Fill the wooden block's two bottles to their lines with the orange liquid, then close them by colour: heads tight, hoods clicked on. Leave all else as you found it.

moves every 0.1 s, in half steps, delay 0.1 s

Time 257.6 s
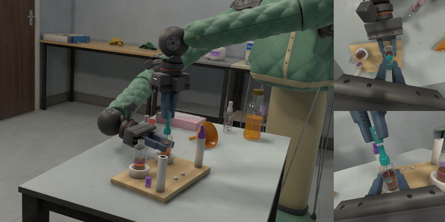C514 R511595518587514452452500412034e499560665 L508574521500600500578500562015e630479522

L502514502
L502516502
L502512500
L502508500502502500500
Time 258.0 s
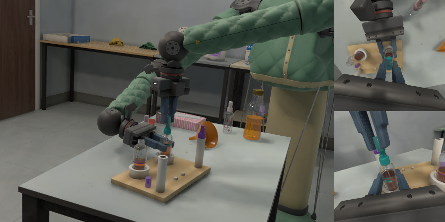C514 R511595518587514453452500412034e499560664 L508577521500600500578500562015e629482522

L502502502502510500500e483516508
L504502503500518500500
L502498502498524500500
L504500503500524500500
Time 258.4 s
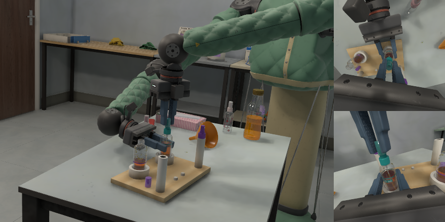C514 R511595518587514452452500412034e499560664 L508578521500600500585500553015e629482522

L504496503500524500500
L504498503500524500500
L502498502500524500500
L502498502500524500500
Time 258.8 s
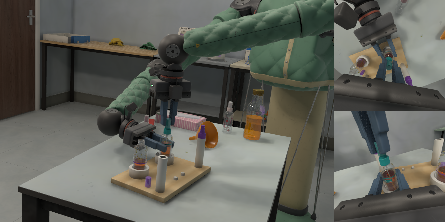C514 R511595518587514452452500412034e499560664 L508578521500600500592500538015e630483522

L500498502500524500500e479516509
L500498502500524500500
L502498500500524500500
L504496501500524502500
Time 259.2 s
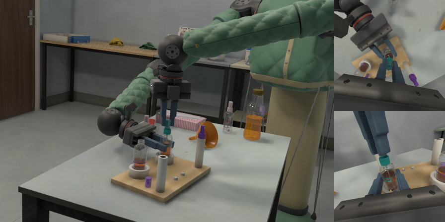C514 R511595518587514452452500412034e499561665 L508579521501600500598499522015e629483522

L504498501500524502500
L504498503500522500500
L504498503500514500500
L502498502500506500500
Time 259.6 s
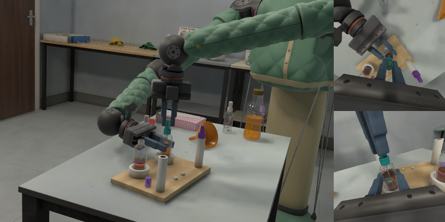C514 R511595518587514452452500412034e499560665 L508579521500600500600500507015e630484522

L500498502
hold
hold
L502496502
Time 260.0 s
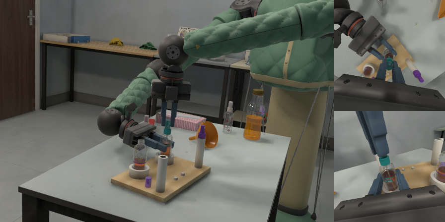C514 R511595518587514452452500412034e499561665 L508579521500600500600500506015e630484522

hold
L502498502
L502502502
L502506502
